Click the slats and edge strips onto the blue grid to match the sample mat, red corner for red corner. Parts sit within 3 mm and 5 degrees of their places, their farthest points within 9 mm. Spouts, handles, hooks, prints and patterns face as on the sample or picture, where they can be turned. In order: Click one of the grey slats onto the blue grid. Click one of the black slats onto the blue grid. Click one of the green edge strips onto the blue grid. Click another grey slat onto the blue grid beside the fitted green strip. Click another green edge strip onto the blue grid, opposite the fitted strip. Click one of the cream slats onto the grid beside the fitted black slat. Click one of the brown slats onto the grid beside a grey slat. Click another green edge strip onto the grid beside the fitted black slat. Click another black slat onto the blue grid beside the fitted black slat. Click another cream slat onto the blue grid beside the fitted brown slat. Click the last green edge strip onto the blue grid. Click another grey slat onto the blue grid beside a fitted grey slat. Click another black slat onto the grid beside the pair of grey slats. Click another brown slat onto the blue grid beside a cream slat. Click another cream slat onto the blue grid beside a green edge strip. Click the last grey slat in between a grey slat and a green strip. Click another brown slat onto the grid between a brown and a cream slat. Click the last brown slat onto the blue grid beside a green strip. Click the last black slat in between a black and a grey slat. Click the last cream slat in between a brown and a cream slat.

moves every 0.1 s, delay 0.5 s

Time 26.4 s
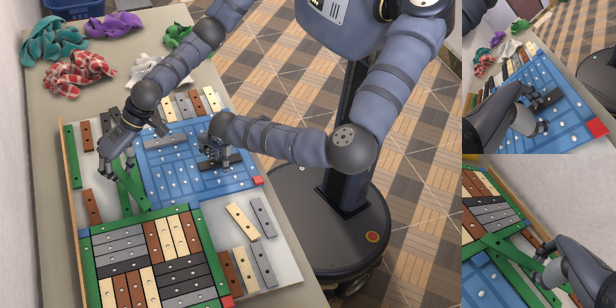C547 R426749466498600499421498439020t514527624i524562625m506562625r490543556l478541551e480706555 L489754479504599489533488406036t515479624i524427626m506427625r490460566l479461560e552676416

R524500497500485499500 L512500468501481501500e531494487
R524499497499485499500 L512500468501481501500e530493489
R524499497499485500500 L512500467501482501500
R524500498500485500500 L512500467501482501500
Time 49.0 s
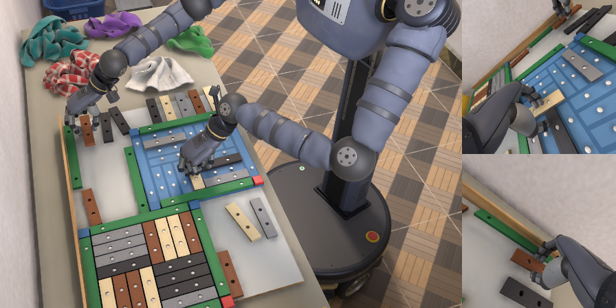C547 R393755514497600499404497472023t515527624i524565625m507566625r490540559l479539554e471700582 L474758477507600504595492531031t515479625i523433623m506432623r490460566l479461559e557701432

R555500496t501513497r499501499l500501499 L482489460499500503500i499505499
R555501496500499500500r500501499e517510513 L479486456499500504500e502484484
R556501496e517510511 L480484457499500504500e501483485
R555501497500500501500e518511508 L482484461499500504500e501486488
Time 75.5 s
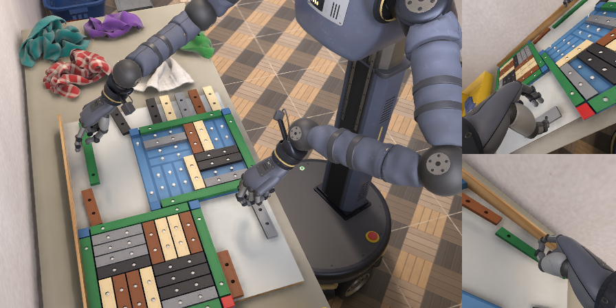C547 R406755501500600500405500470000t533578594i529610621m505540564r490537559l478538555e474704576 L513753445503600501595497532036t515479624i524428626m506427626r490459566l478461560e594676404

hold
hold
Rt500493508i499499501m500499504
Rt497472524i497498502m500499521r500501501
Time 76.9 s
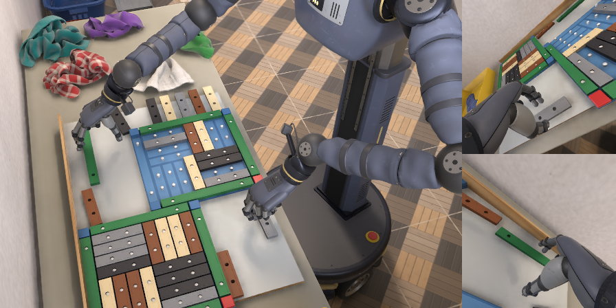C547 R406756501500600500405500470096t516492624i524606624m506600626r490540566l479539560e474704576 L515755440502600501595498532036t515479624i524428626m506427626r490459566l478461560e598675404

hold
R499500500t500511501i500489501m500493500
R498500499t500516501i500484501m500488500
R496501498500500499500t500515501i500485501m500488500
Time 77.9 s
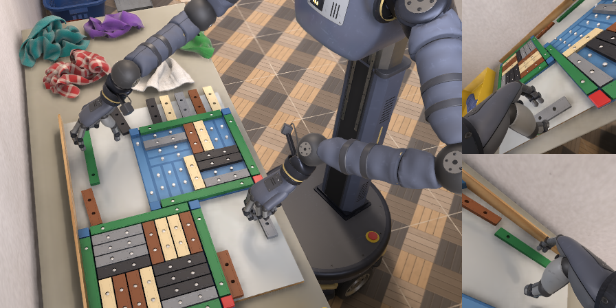C547 R404756500501600500405501470071t515505624i524588625m506593625r490540566l479539560e474703574 L515755440502600501595498532036t515479624i524428626m506427626r490459566l478461560e598675404

R494500498t500502500i500497500m500495500
R494500498500500499500i500498500m500499500
R495501498t501513498i499493499m500495499r500501498l500501498
R495501498t500503500i500498500m500498500r499500500l500501500
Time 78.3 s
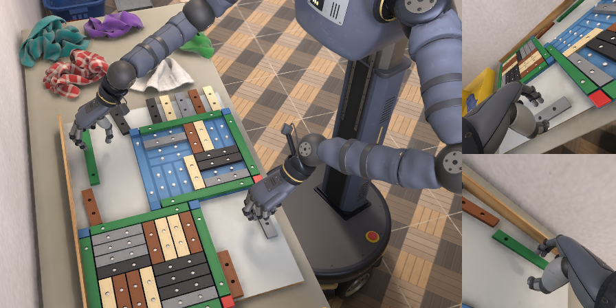C547 R402756500501600500405501470044t515518624i524574625m506580625r490540566l479539560e473703572 L515755440502600501595498532036t515479624i524428626m506427626r490459566l478461560e598675404

R494500498t501512497i499494498m500493498r500500499l500500498
R494500498t499495501i500503501m501501501r500500501l500500501
R495501499r500500501
R497500500500499500500i501504501
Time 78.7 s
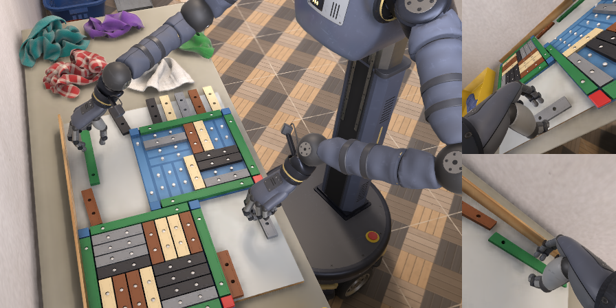C547 R399756499502600500405502470036t515521624i524571625m506572625r490540566l479539560e472701570 L515755440502600501595498532036t515479624i524428626m506427626r490459566l478461560e598675404

R498501500
R499504500500500500500
R500508499
R501510500
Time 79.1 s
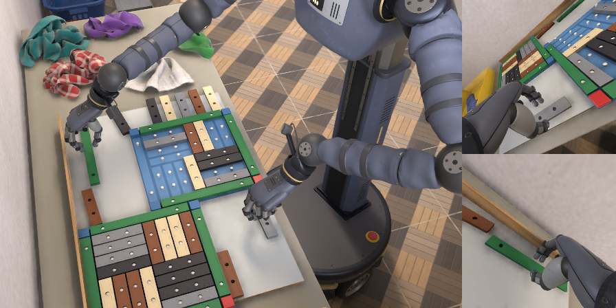C547 R397757498502600500405502470025t516528623i523568625m506568625r490540565l479539559e471700567 L515756440502600501595498532036t515479624i524428626m506427626r490459566l478461560e598675404

R501510500
R500507500
R500505500t500506500i500496500m500495500
R500503500i500495500m500494500
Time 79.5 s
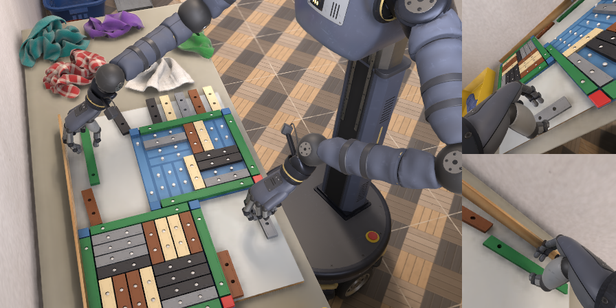C547 R396758498502600500405502470032t515523625i524570625m507570626r490540566l478539560e471700566 L515755440502600501595498532036t515479624i524428626m506427626r490459566l478461560e598675404

R500503501t500506500i500495500
Rt500501499i500499500m500498499
Rt501510497i499496499m499494498r500500499l500500499
Rt502522493i498490497m499489496r500500497l500500497
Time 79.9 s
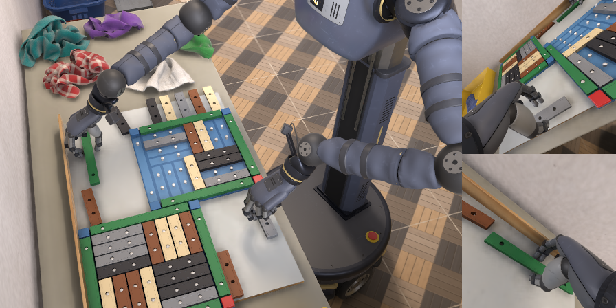C547 R396762498502600500405502470032t515523625i524570625m507570625r490540566l478539560e471701565 L515755440502600501595498532036t515479624i524428626m506427626r490459566l478461560e598675404

Rt504532487i497483494m499484493l501500497
R501501501r500500497
R501497501i498482494m499484493r500500497l501501498
R501490501t503528488i498483494l501501498
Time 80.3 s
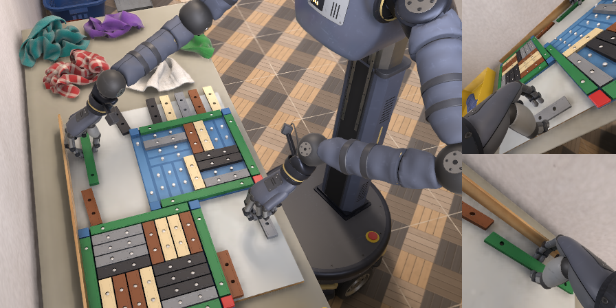C547 R396762498501600500405501470024t515528624i524566625m507567625r490540566l478539560e471701565 L515756440502600501595498532036t515479624i524428626m506427626r490459566l478461560e598675404

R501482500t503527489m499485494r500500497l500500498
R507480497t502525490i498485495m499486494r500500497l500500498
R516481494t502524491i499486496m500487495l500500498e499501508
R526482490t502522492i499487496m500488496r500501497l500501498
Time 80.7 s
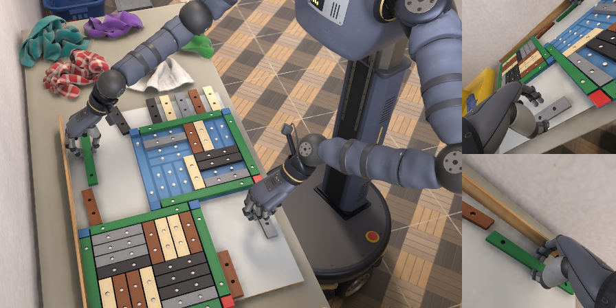C547 R396762498501600500405501470019t515532624i523566625m507565625r490540563l479539557e471701566 L515756440502600501595498532036t515479624i524428626m506427626r490459566l478461560e598675404

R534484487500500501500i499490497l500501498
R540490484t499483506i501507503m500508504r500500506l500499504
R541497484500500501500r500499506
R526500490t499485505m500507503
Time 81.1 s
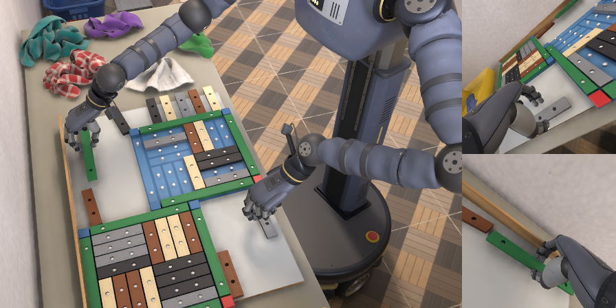C547 R398755497502600500405502470019t515531624i523565625m506565625r490540559l479540554e471701569 L515755440502600501595498532036t515479624i524428626m506427626r490459566l478461560e598675404

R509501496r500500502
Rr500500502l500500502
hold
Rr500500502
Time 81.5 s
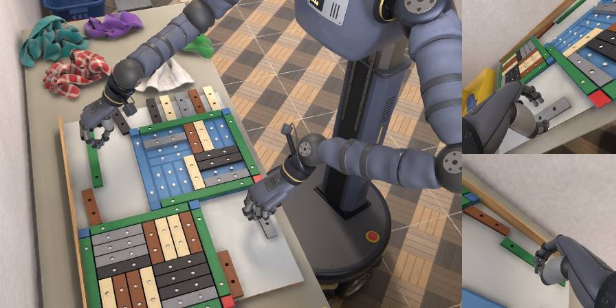C547 R415749490500600500405500470009t515537623i523561625m506561624r490540562l478540556e475705570 L515755440502600501595498532036t515479624i524428626m506427626r490459566l478461560e598675404

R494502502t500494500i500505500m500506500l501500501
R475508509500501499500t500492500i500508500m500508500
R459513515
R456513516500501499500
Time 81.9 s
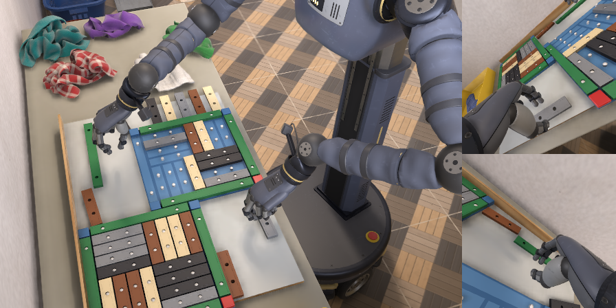C547 R418749489500600500405500470017t515531624i524563625m506563625r490540564l478539558e476706570 L515755440502600501595498532036t515479624i524428626m506427626r490459566l478461560e598675404

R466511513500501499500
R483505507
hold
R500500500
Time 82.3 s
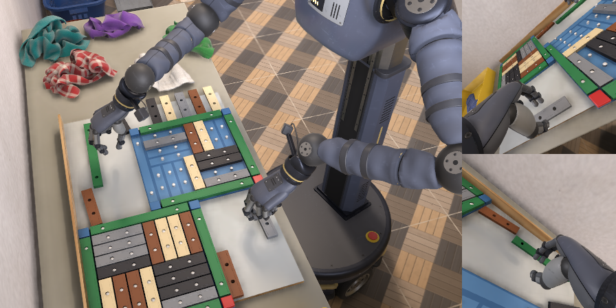C547 R408752492501600500404501471030t515524624i524569625m506570625r490540566l479539559e474704569 L515755440502600501595498532036t515479624i524428626m506427626r490459566l478461560e598675404

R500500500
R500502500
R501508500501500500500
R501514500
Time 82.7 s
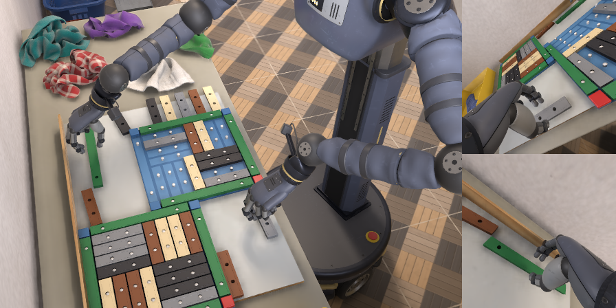C547 R399755496502600500404502471032t515523624i524571625m506571625r490540566l479539559e471701567 L515756440502600501595498532036t515479624i524428626m506427626r490459566l478461560e598675404

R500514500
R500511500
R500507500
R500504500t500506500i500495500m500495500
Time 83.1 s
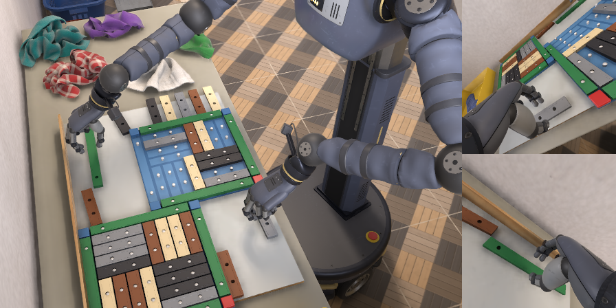C547 R399756496502600500404502472032t515523624i524571625m506571625r490540566l479539559e472701566 L515756440502600501595498532036t515479624i524428626m506427626r490459566l478461560e598675404

R501503501
Ri500495500m500495500
R501504501t500499500i500493500m500496500
Rt501509497i499493498m500496498r500501499
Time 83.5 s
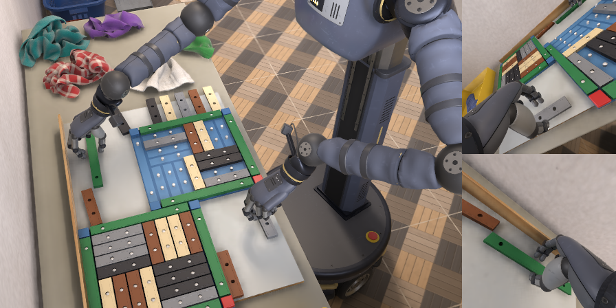C547 R399761496502600501404502471032t515523624i524571625m506571625r490540566l479539559e472702565 L515756440502600501595498532036t515479624i524428626m506427626r490459566l478461560e598675404

Rt502522493i498488496m500491496r500500497l500500498
R502503500t504533487i498483494m499486494
R502500501m499485493r500500497l501500497
R502496501i498484495m499484493r500500497
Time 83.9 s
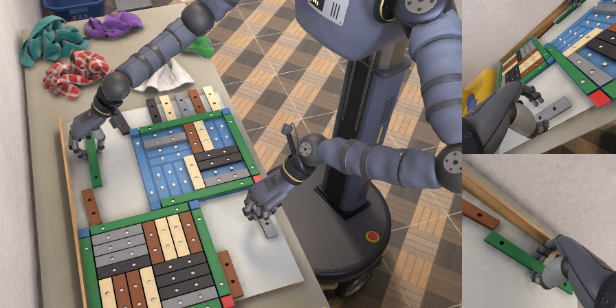C547 R399761496501600500404501472025t515528625i524569626m506566625r490540566l479539559e472702565 L515755440502600501595498532036t515479624i524428626m506427626r490459566l478461560e598675404

R501488500t503529488r500500497l501500498
R502482499t502528488i498485495r500500497l500500498
R510480496t502527489i498486496m500486494r500500497l500500498
R521482492500500501500t502525490i499487496m500487495l500500498
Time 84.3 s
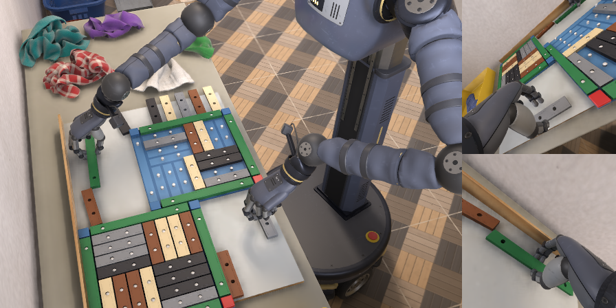C547 R399762496501600501404501472019t516532624i524566625m506565625r490540563l479539557e473702565 L515756440502600501595498532036t515479624i524428626m506427626r490459566l478461560e598675404

R533482487t502523491i499488496m500488495r499501498l500501498e506507508
R542485484500499501500t501522492i499489497l500501498e509509506
R548493482499499501500t501521493m500489496r499501498e514513502
R550503481499499501500t501520493i498490497r500501499l500501499e518515498
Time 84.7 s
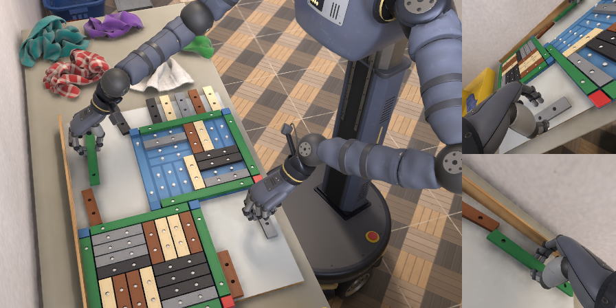C547 R401756495502600501404502472019t515531624i524565625m505565625r491540560l479539554e472702567 L515756440502600501595498532036t515479624i524428626m506427626r490459566l478461560e598675404

R546510483500499501500r500501499l500501499e518514496
R538512486500499501500t501519494i499491498m499490496r500502499
R527511490i499491497
R517508494t501519493
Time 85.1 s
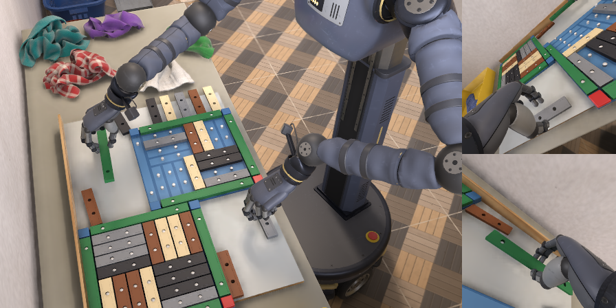C547 R415750490500600500404500471019t515531624i524565625m506565625r490540558l479540552e477706569 L515755440502600501595498532036t515479624i524428626m506427626r490459566l478461560e598675404

R507504497
hold
Rt502522492i499489497m500488495
Rt502525490i498488496m500487494
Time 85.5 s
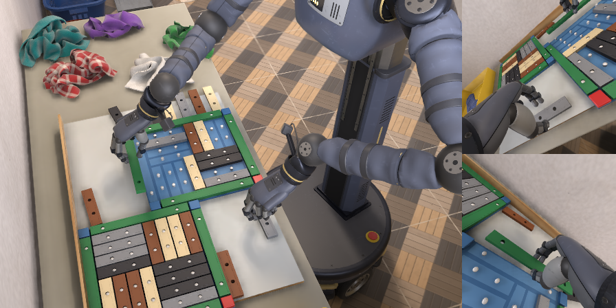C547 R433754483498600500405498470020t515531624i524565625m506565625r490542556l478541551e484712567 L515755440502600501595498532036t515479624i524428626m506427626r490459566l478461560e598675404

R501500501500500501500 L500502500
R502501501501499501500 L501508501
R503502502502499500500m499486494 L501512501
R502502501t502525490 L500513500
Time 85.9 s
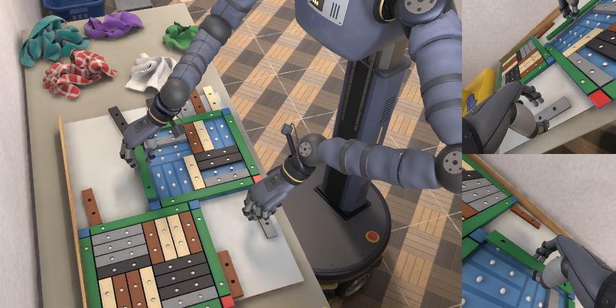C547 R436755481498600500405498470019t515531624i524565625m506565625r490542556l478541551e484712567 L515756440502600501595498532036t515479624i524428626m506427626r490459566l478461560e598675404

R501503500 L500511500
R500505500m500487494 L500507500
R500506500t502524491 L500504500t500495500i500505500m500506500
R500506500 Li500505500m500505500
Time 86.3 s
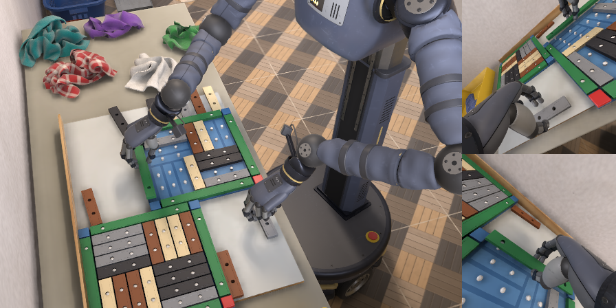C547 R437756482497600501405498469019t515531624i523565625m506565625r490542556l478541551e485712567 L515758440502600501595498532036t515479624i524428626m506427626r490459566l478461560e597676404

R500505500t501516495i500492498m500491497 L501503501i500505500m500505500
R500504500t500504499i500498500m500498499 Lt500496500i500505500m500506500
R500503500t500499500i500501500m500501500 Lt500496500
Rt500498500i499503500m499502500 L503503501t501491498i499505499m500505498r500500499l501500499
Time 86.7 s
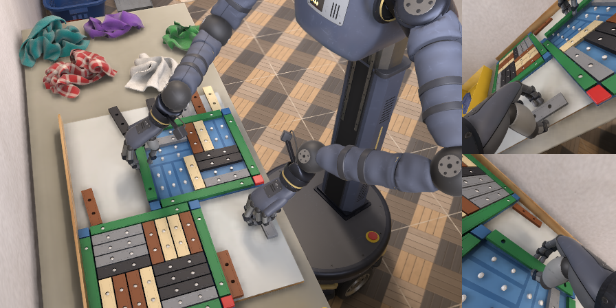C547 R437758482497600502405498469019t515531624i523565625m506565625r490542556l478541551e485713567 L515762440501600501595499532035t515478624i524429625m506429625r490459566l478461560e597678405

R500498500t500497500i499504500m499503500 L503503501t502479493i498510496m500510495r500500497l501500497
R501491500501499496500t500497500i500504500m500503500 L503501501t503472489i498515494m500512494
R502486501501500493500i500501500m500503500 L502496500t502476491i498515495r500500497
R507489503501500491500t500497500m500501500r500499502l500499501 L501488500t503473490i498518495m499514495r500500497l501500498
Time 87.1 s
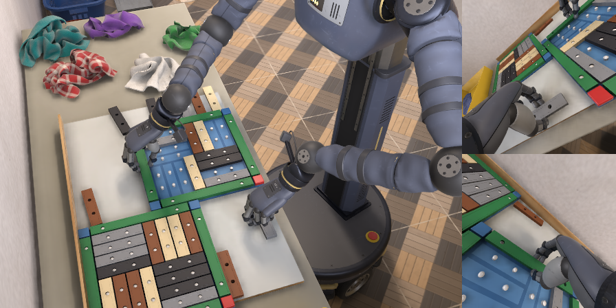C547 R437760482498600502405498469021t515530624i524566625m506566625r490542556l478541551e486713567 L514761440501600500595499532027t515474625i524434626m506431626r490459566l478461560e597678405

R511497505502500492500t500497500m500501500r500499504 L499482501500501500500t503471489l501500498
R508504504501500495500i501500500l501498505 L494481506500506500500t503472489r500500497l500500498
R504509501i501501500r500499506l501499504 L488481511500511500500t503474491i498514496m499512496r500500497l500500498
R501513500500500499500m501500500 L481482517500515501500t502479493i499512496m500509497l500500498e482491496
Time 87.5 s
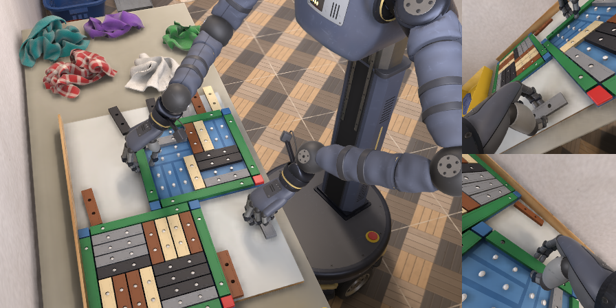C547 R438757482503600502405503469028t515527624i523570625m506570625r490542556l478541551e484712566 L515761440502600501595498532022t515471624i524434625m507433624r490460563l479461557e597678405

R501517501r500499505l500500502 L476485521500518501500t502482495i499510497m500508498r500499497l500499498e476492497
R502521501i501503501m501502501r500500502l500500502 L473491523500519501500t502486496i499509497m500506498l500499498e471495499
R503524502i501505502r500500502 L471498524500519501500t501488497i499507498m500505498r500499498
R504524502i501508503m501506503l500500502 L469501524500519501500t501489497i499506498m500504498r500499498l500499499
